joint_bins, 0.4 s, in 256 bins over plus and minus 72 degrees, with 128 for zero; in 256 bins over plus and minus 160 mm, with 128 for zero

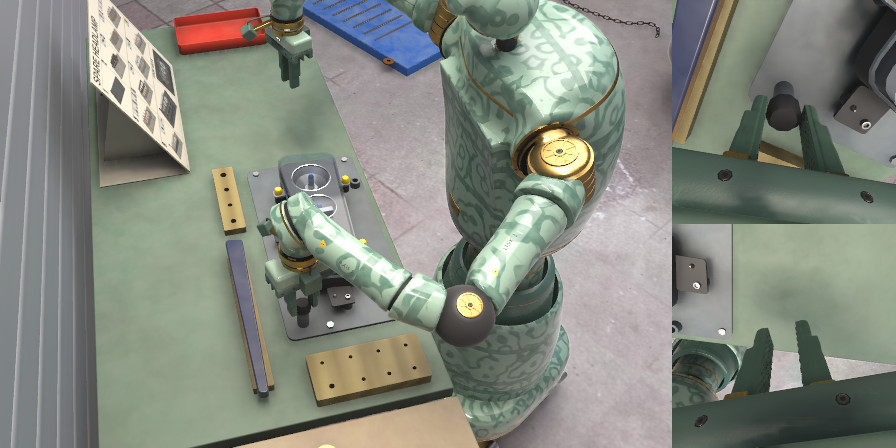R joints 114 60 -85 115 -122 127 -10, 452 -277 173, 0 0 -100, 37 -93 0, 22. L joints 85 43 -67 96 125 -128 -158, 540 241 63, 0 0 -100, -96 -28 0, 30. Torso joints 239. Base. Camera 677 1020 1083, -17 -67 -72, -97 24 0

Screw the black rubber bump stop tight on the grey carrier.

128 128 128 128 128 128 128 52 130 128 126 128 128 130 138 101 128 128 128 128
